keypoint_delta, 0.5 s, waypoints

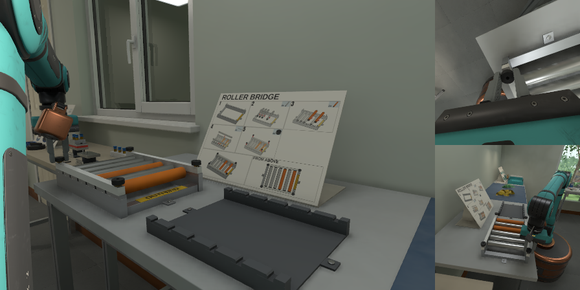R -462 166 802, 0 100 1, 77 0 64, 25. Camera 248, 0 16 99, 100 1 0

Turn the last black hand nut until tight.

R500501500491499494509499504
